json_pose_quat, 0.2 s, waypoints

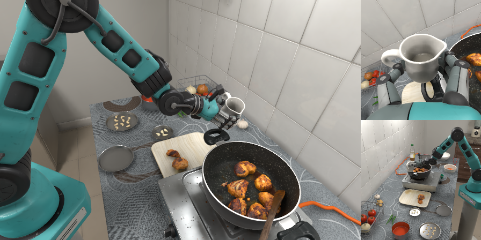R 462 -423 309, 62 -69 -38, -79 -55 -28, 59, tips 0 -36 122, 19 35 123, 0 39 123, -19 40 123. Camera -100 -460 680, 75 27 -61, 36 -93 3
{"arm": {"position": [0.462, -0.423, 0.309], "rotation": [0.145, 0.698, -0.453, 0.536], "gripper": 0.059, "thumb": [0.000, -0.036, 0.122], "index": [0.019, 0.035, 0.123], "middle": [0.000, 0.039, 0.123], "ring": [-0.019, 0.040, 0.123]}}

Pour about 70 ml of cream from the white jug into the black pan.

{"arm": {"position": [0.418, -0.455, 0.306], "rotation": [0.128, 0.657, -0.509, 0.542], "gripper": 0.045, "thumb": [0.000, 0.001, 0.109], "index": [0.019, 0.014, 0.119], "middle": [0.000, 0.016, 0.120], "ring": [-0.019, 0.019, 0.120]}}
